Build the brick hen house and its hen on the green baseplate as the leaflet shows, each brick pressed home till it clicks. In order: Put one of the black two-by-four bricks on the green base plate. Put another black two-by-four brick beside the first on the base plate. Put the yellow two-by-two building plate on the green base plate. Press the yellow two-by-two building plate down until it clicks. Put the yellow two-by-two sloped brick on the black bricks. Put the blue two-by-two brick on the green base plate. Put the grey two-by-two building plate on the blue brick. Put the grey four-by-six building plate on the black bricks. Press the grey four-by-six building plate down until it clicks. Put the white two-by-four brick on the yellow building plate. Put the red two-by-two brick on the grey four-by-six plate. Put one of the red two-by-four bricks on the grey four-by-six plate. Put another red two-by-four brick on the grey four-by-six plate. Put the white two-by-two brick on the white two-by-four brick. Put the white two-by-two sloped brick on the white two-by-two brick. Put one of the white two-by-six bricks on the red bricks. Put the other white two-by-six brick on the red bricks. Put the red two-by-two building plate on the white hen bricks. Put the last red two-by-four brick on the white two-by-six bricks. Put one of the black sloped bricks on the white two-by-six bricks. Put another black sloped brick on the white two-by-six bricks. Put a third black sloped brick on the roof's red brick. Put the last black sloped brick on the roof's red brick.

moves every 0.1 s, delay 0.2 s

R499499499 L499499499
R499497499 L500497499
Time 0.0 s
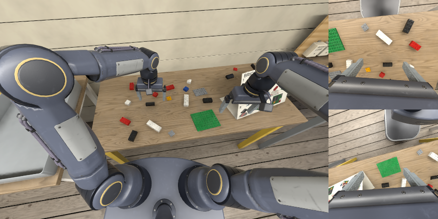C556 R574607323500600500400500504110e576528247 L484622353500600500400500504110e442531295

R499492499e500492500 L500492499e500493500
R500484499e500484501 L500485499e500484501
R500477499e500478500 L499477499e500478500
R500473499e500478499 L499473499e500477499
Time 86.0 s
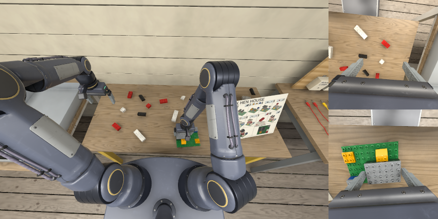C556 R531697334500600500400500494105e540561325 L416630355500600500400500504110e421532287

R500495499
R500487499
R500485500
R501491499
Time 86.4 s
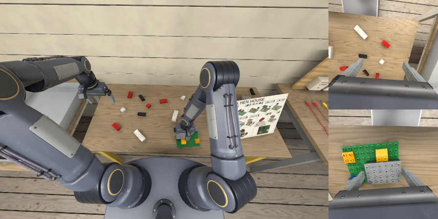C556 R531696333500600500400500494105e541560324 L416630355500600500400500504110e421532286

R501498499
hold
hold
R503500499500500500460
R506500499500500500460
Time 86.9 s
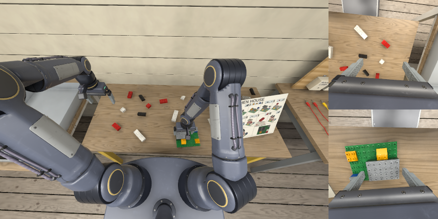C556 R531693334500600500400500494105e543557322 L416630355500600500400500504110e421532287

R510500500500500500460
R512500500
R512500500500500500460
R512499500500500500460
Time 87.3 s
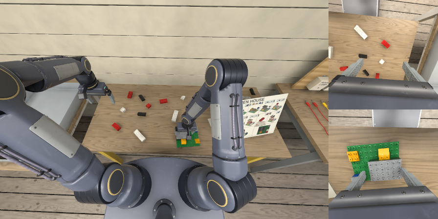C556 R534693334500600500400500494085e545557323 L416630355500600500400500504110e421532287

R510499500500500500460
R508500500500500500460
R504500500500500500472
hold
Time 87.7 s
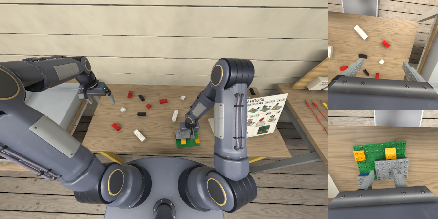C556 R538693334500600500400500494035e549557323 L416630355500600500400500504110e421532287

hold
hold
R501503499
R501506499
R501509499
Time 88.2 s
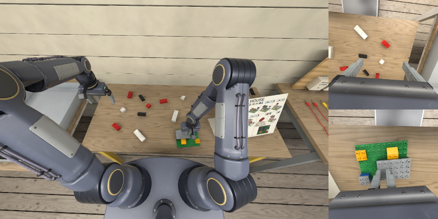C556 R539693334500600500400500494014e549557323 L416630355500600500400500504110e421532287

R500512499
R500515499
R500515499
R500515499500500500500
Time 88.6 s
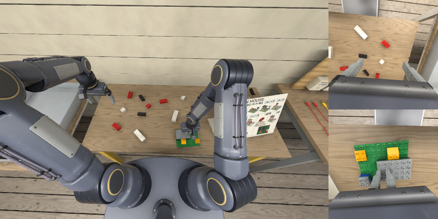C556 R539695335500600500400500494013e549559325 L416630355500600500400500504110e421532288

R500513499
R500502499
R498491499
R485488498
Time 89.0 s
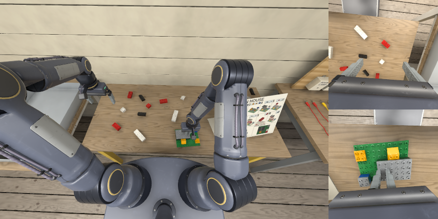C556 R539695335499600500400499494013e550559325 L416630355500600500400500504110e421533288

R471491495
R463497495e471500498
R465500497
R478503498
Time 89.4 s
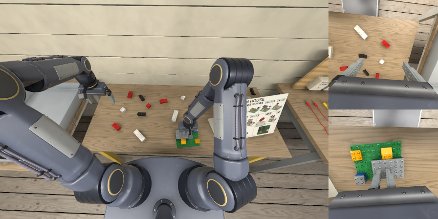C556 R532691334500600500400500494014e545556322 L416630355500600500400500504110e421532286

R492505498
R500506499
R501507500
R501509499
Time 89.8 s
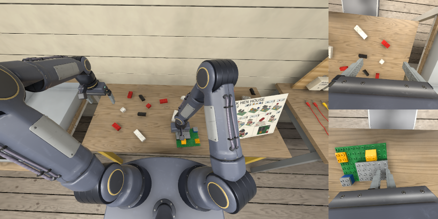C556 R523693333500600500400500494014e536558322 L416630355500600500400500504110e421532286

R501512499
R501515499
R501514500
hold
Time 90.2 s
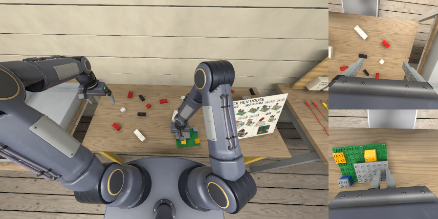C556 R523695334500600500400500494014e535560324 L416630355500600500400500504110e421532287

R501513500
R501507499
R501501499
R501500499
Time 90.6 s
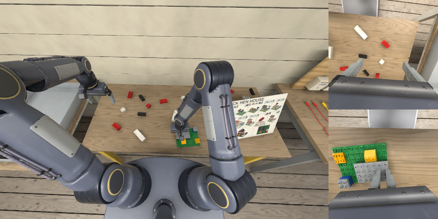C556 R523695334500600500400500494014e536560324 L416630355500600500400500504110e421533288

hold
R501500499
hold
R501499499500500500540
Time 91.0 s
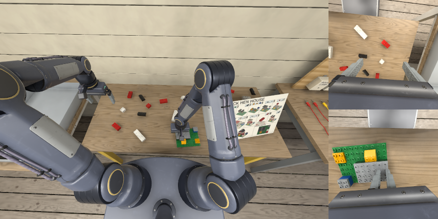C556 R523695333500600500400500494014e536559323 L416630355500600500400500504110e421532287

R501494499500500500540
R501487499500500500540
R500476499500500500540
R500470499500500500540
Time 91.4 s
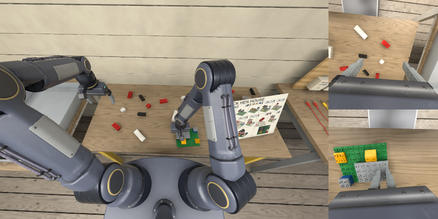C556 R523692333500600500400500494014e537557322 L416630355500600500400500504110e421532286

R501473499500501500540
R501482499500500500540
R501491499500500500528
hold
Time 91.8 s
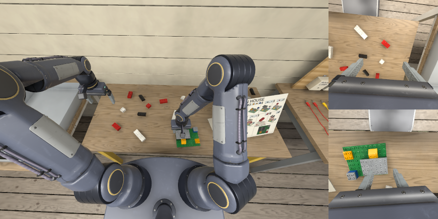C556 R523683333500600500400500495054e542550317 L416630355500600500400500504110e421532287

hold
hold
hold
hold
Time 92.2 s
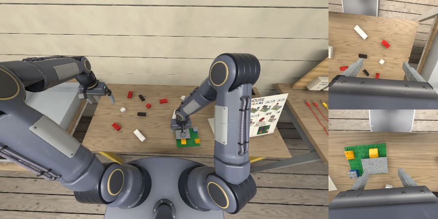C556 R523681333500600500400500495082e543549315 L416630355500600500400500504110e421532287

B503499500
B512498500
B525496500
B538493499
B549491499
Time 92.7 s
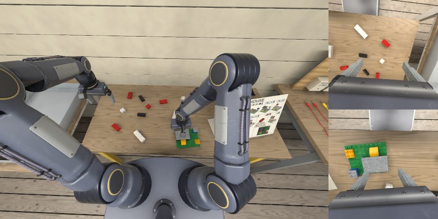C556 R523681334500600500400500495082e543549316 L416629355500600500400500504110e421532287

B557490499
B561489499
R500499499 B564488499
B563488499
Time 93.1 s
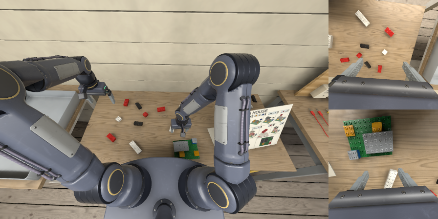C556 R523681333500600500400500495082e543549316 L416630355500600500400500504110e421532287

B559489499
B550491499
B541493500
B530495500
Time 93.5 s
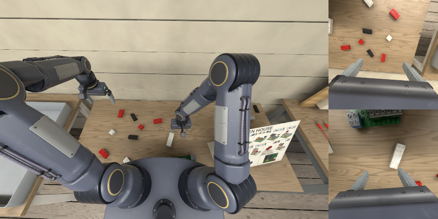C556 R523681332500600500400500495082e543549314 L416630354500600500400500504110e421532285

B516497500
hold
hold
hold
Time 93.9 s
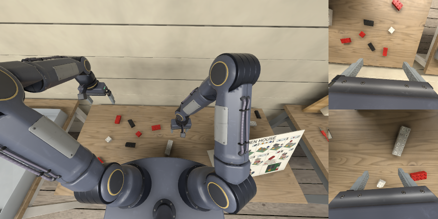C556 R523681332500600500400500495082e543548314 L416630354500600500400500504110e421532285

hold
hold
hold
hold
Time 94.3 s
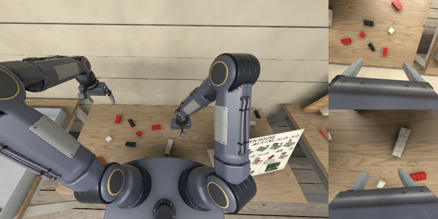C556 R523681333500600500400500495082e543549315 L416630355500600500400500504110e421532287

R508500500
R519501502
R535502505
R549503508500501500500
